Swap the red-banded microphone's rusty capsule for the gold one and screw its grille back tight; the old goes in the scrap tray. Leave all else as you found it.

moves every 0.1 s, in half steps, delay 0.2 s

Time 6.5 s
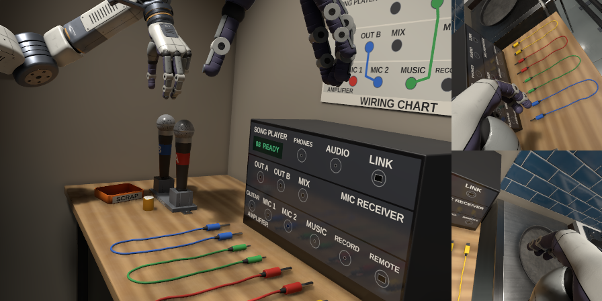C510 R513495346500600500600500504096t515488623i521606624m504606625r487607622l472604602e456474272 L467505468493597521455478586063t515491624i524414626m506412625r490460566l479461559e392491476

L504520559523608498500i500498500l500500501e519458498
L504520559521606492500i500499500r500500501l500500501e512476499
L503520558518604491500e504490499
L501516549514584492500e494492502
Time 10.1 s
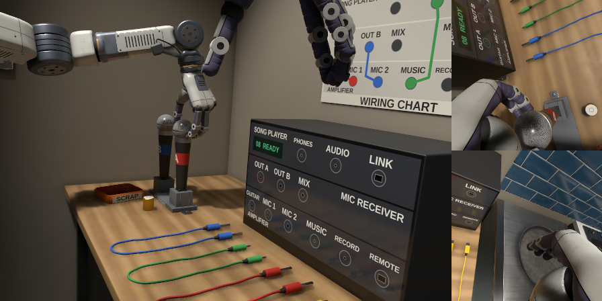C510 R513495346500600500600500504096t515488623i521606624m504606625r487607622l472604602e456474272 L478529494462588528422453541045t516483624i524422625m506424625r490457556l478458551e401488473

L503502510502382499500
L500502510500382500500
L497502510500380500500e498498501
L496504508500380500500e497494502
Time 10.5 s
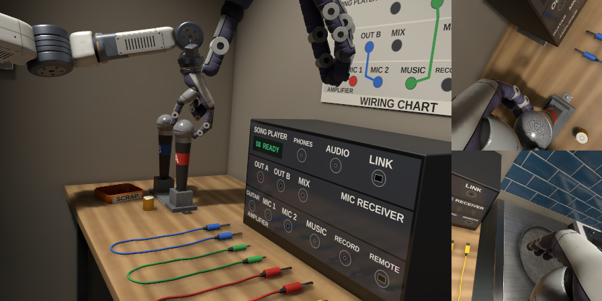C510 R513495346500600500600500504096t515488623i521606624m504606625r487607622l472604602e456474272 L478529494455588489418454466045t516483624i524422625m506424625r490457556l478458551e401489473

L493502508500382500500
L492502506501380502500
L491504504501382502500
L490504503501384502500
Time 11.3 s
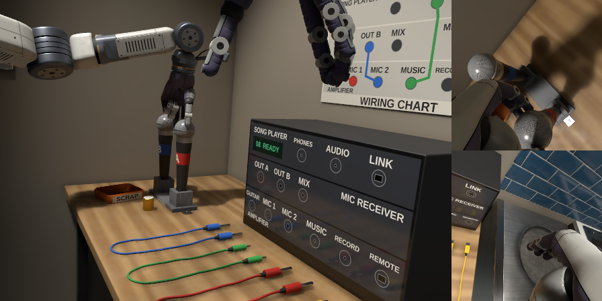C510 R513495346500600500600500504096t515488623i521606624m504606625r487607622l472604602e456474272 L477529495520588458549454426045t516483624i524422625m506424625r490457556l478458551e401491473

L496504495498418501500t500491499i500504500m500504500
L498504497500454503500t500501500i500499500m500499500
L500504497500480503500t500503500i500497500m500497500
L502502499t501504500i500495500m500495500
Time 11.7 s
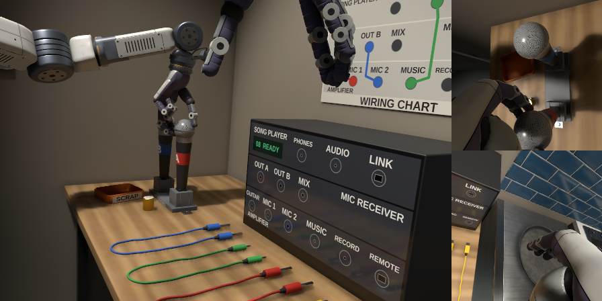C510 R513495346500600500600500504096t515488623i521606624m504606625r487607622l472604602e456474272 L476529494540589477583454468048t515485624i524422625m506423625r490457556l478458551e402492472

Lt501505500i500494500m500494500r500502504l501501504
Lt500503500i500497500l500501503
Lt499500500i500501500m500499500r500502507l501502506
L500500500r500501504l500501503
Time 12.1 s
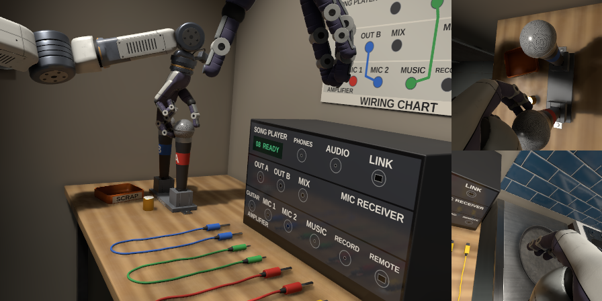C510 R513495346500600500600500504096t515488623i521606624m504606625r487607622l472604602e456474272 L476529494540589478584455470058t516490624i524416625m506418625r490458558l478459553e402492472

Lr500500504l500500503
Lt500499500r500500502l500500502
Lr500500502l501501502
L501500502499528498500r500500502l500500501
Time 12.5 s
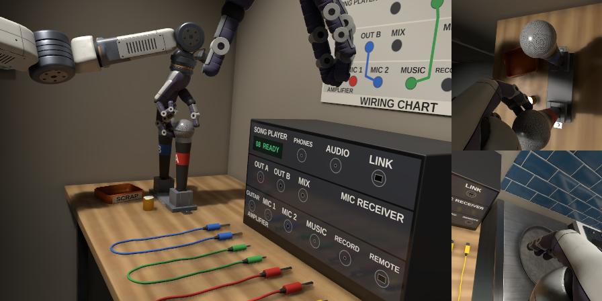C510 R513495346500600500600500504096t515488623i521606624m504606625r487607622l472604602e456474272 L476529494540589478584455470056t515489624i524418625m506418625r490459563l478460557e402492472

L504500505499574498500l500500501
L506500508500604500500r500501501l500500501
L509500506502612499500
L510500503500610500500
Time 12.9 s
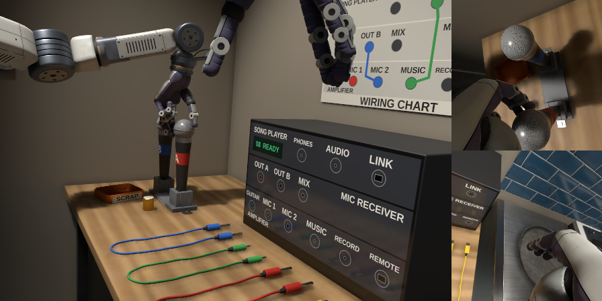C510 R513495346500600500600500504096t515488623i521606624m504606625r487607622l472604602e456474272 L477529495526588461561454436056t515489624i524418625m506418625r490459566l478461559e402491473

L508500501500614500500
L509500498500612500500
L509500498502612499500e494490505
L509500496502610499500e495492504
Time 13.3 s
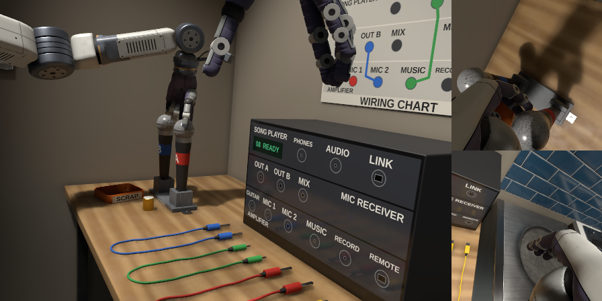C510 R513495346500600500600500504096t515488623i521606624m504606625r487607622l472604602e456474272 L477529495493588453503454411056t515489624i524418625m506418625r490460566l478461560e402490473

L507500492500612500500e497494502
L506500491500614500500
L504500492500612500500
L501500492500612500500
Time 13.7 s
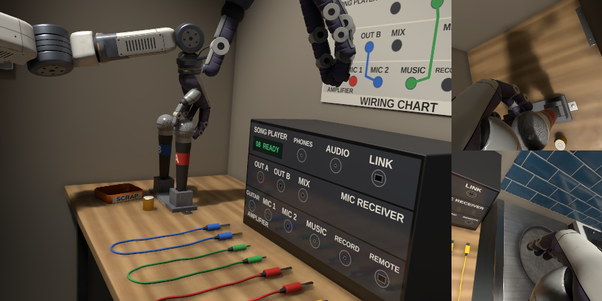C510 R513495346500600500600500504096t515488623i521606624m504606625r487607622l472604602e456474272 L478529494459588478430454446056t515489624i524418625m506418625r490460566l478461560e401488473

L500500490500612500500
L497500490500612500500
L496500491499612498500
L494500492500612500500
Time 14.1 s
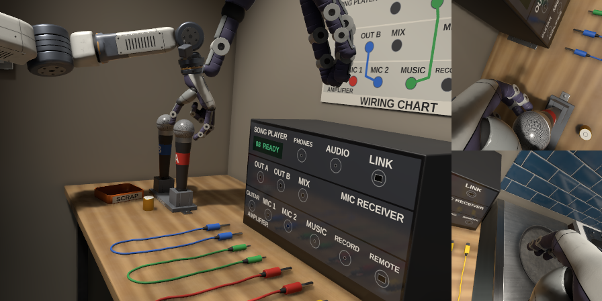C510 R513495346500600500600500504096t515488623i521606624m504606625r487607622l472604602e456474272 L478529494456588516413454516056t515489624i524418625m506418625r490460566l478461560e401488473

L494500495500612500500e498494501
L492500496500612500500
L489500498500614500500
L490500500498610501500
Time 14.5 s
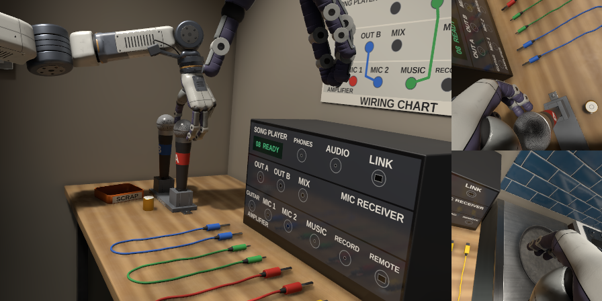C510 R513495346500600500600500504096t515488623i521606624m504606625r487607622l472604602e456474272 L477529493478588541446454571056t515489624i524418625m506418625r490460566l478461560e401488474

L490500503498610501500
L492500503500612500500
L491500504500612500500t500499500i500501500m501501500
L494500505500584500500t500495500i500505500m501505500
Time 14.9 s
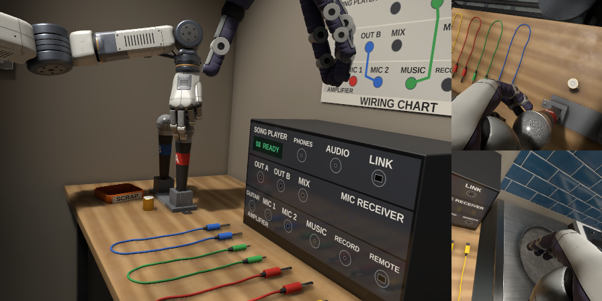C510 R513495346500600500600500504096t515488623i521606624m504606625r487607622l472604602e456474272 L477529493516589543517454587056t515488624i524418625m506418625r490460566l478461560e401488474

L497500502500544500500
L500500500500516500500t500495500i500505500m500505500
Lt500499500i500501500m499500500
Lt501484498i499507499m499506499r500499498l501500499
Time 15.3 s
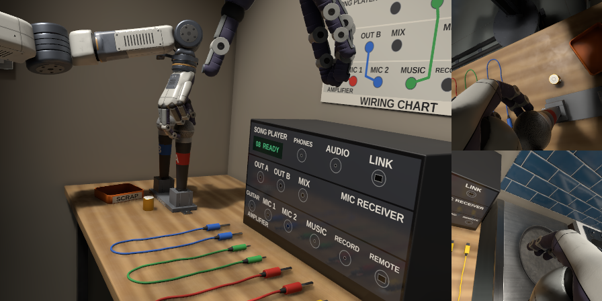C510 R513495346500600500600500504096t515488623i521606624m504606625r487607622l472604602e456474272 L476529494536588530557454568050t515486625i524422625m507422625r490460566l478461560e400487474

Lt502470493i498514497m499513496r500500497l501500497
Lt503463489i498519496m500517495
Lr500500497l501500497
L502500499500478500500t503464489i498520496m500518495r500500497l501500497
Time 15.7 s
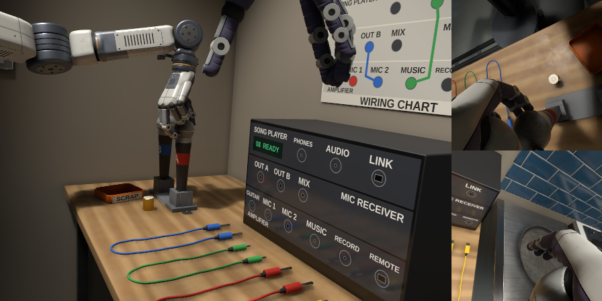C510 R513495346500600500600500504096t515488623i521606624m504606625r487607622l472604602e456474272 L476529493536588530557454568046t515483624i524422625m506423625r491460563l479461557e400487474

L503500498500444500500t503466490i498519496m500517495e501496502
L506500495500414500500t502470492i498517497m500515496r499500497l500500498
L509500496500396500500t502474494i499514498m500513497l500500498
L510500497500390500500t502478496i499512499m500511498r500499497
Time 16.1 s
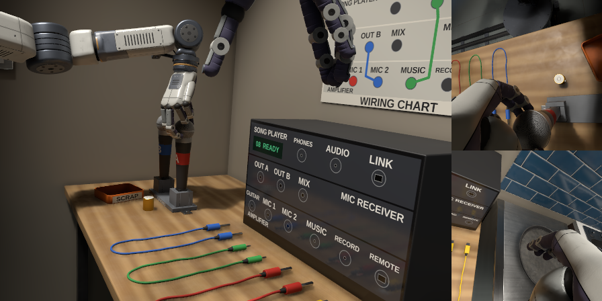C510 R513495346500600500600500504096t515488623i521606624m504606625r487607622l472604602e456474272 L477529494526588539537454581046t515483624i524422625m506423625r491460561l480461555e400487474

L510500500500388500500t501482497i499511499m500509498r500499498l500499498
L508500501500388500500t501484497i499509498m500508498
L510500503499386498500t501485498i499508499m500507499r499499499
L509500506500386500500l500499499e496494501
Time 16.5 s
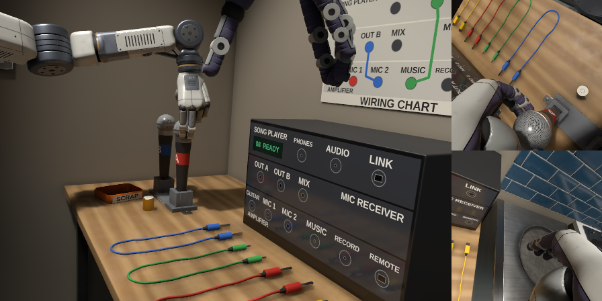C510 R513495346500600500600500504096t515488623i521606624m504606625r487607622l472604602e456474272 L477529493489588545466454582047t515484625i524423626m507423625r490460558l479460552e401488473

L508500507500388500500t503478496i498511499m499510498r500499499
L504500509502388499500t503475495i498512498m499511497r500498499l500499499
L503500508502386499500
L502500509500386500500t503476495
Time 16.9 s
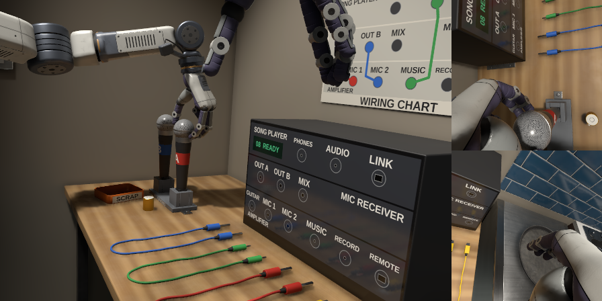C510 R513495346500600500600500504096t515488623i521606624m504606625r487607622l472604602e456474272 L478529494459589522416454529047t514485625i524423626m506423625r490459557l478459551e401488474

L500500510500386500500t503477495
L497500510500388500500
L495500506500386500500
L494500505500388500500
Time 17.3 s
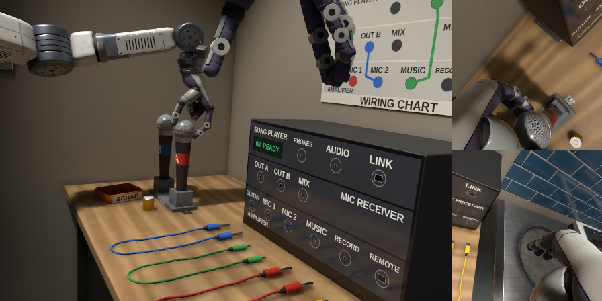C510 R513495346500600500600500504096t515488623i521606624m504606625r487607622l472604602e456474272 L478529495456589484423454456046t515485624i524423626m506423625r490457556l478459551e401488473

L494500505500386500500e500498500
L492500503500386500500e500498500
L491500502500386500500e504502499
L490500500498388501500
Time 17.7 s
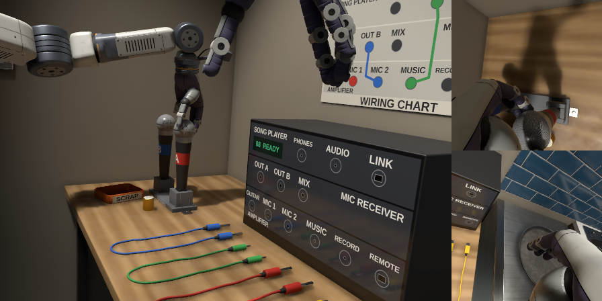C510 R513495346500600500600500504096t515488623i521606624m504606625r487607622l472604602e456474272 L477529495484589457481454413046t515485624i524423626m506423625r490457556l478459551e401489474

L490500497498386501500
L492500496500386500500
L492500493500388500500t502478496i499511498m500509498
L495500494498410501500t501489499i500505499m500504499
